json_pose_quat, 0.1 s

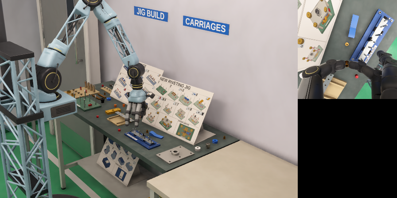R 523 -208 82, -1 -12 -99, -92 -39 6, 6, tips 0 -17 158, 30 95 176, 0 12 160, -30 94 176. Base. Camera -753 -1840 1011, 59 72 -36, 77 -64 0
{"arm": {"position": [0.523, -0.208, 0.082], "rotation": [0.052, 0.835, -0.548, 0.028], "gripper": 0.006, "thumb": [0.000, -0.017, 0.158], "index": [0.030, 0.095, 0.176], "middle": [0.000, 0.012, 0.160], "ring": [-0.030, 0.094, 0.176]}, "base": [0.000, 0.000, 0.000]}

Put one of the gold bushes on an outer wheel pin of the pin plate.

{"arm": {"position": [0.496, -0.272, 0.083], "rotation": [0.055, 0.782, -0.620, 0.026], "gripper": 0.000, "thumb": [0.000, -0.013, 0.155], "middle": [0.000, 0.004, 0.156], "ring": [-0.030, 0.095, 0.176]}}
